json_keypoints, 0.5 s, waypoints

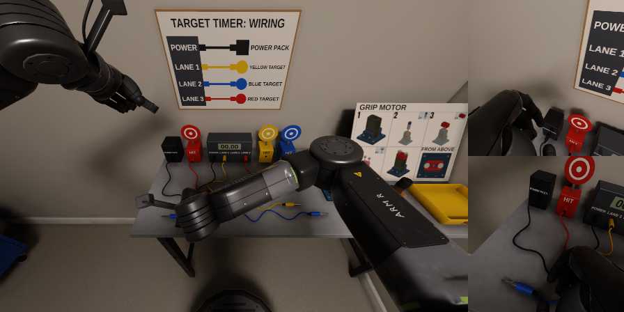R 354 165 46, -4 42 -91, 100 0 -5, 15, tips 17 26 106, 17 68 107, 6 44 74, -10 40 66, -21 39 59. L 488 209 330, 40 -40 -83, -71 -71 0, 14, tips 17 -26 106, 17 -68 108, 7 -44 74, -10 -40 66, -21 -39 59. Base. Head 0 38. Camera 114 2 504, 74 0 -67, 0 -100 0
{"right": {"points": [359.0, 114.8, 154.5, 336.2, 165.0, 46.5, 370.9, 164.9, 44.7], "thumb": [16.9, 25.9, 105.9], "index": [17.3, 67.8, 107.3], "middle": [5.7, 43.5, 73.9], "ring": [-10.0, 40.1, 65.9], "little": [-21.3, 39.4, 59.4]}, "left": {"points": [440.6, 256.5, 429.6, 476.0, 196.5, 330.4, 500.3, 220.7, 330.4], "thumb": [17.2, -26.5, 106.3], "index": [17.1, -67.7, 107.7], "middle": [6.6, -43.7, 74.2], "ring": [-9.7, -40.4, 65.8], "little": [-21.4, -38.8, 59.3]}, "base": [0.0, 0.0, 0.000], "head": [0.000, 0.664]}

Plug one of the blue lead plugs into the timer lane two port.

{"right": {"points": [369.6, 147.6, 110.4, 346.1, 198.3, 2.8, 381.0, 198.5, 1.0], "thumb": [16.9, 26.9, 105.9], "index": [17.3, 66.7, 107.3], "middle": [6.1, 43.6, 73.6], "ring": [-10.1, 40.4, 65.2], "little": [-21.0, 39.5, 59.5]}, "left": {"points": [440.1, 255.6, 430.0, 475.5, 195.6, 330.8, 499.7, 219.8, 330.7], "thumb": [17.3, -26.4, 106.3], "index": [17.0, -68.1, 107.8], "middle": [6.6, -43.8, 74.4], "ring": [-9.7, -39.7, 65.3], "little": [-21.0, -38.9, 58.7]}, "base": [0.0, -0.1, 0.000], "head": [0.001, 0.663]}
